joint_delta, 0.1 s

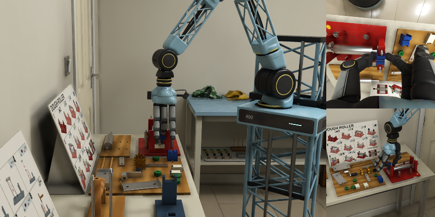R joints 29 21 0 122 2 36 -74, 528 -264 972, 2 0 -100, 74 67 2, 20, tips 0 -22 175, 30 103 173, 0 21 177, -30 103 173. Torso joints 497. Base. Camera 1805 712 1404, -78 -59 -21, -61 79 2

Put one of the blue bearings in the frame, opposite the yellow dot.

R488505487502509493492485t500511496i500506496m500483494r500506496 B500500500
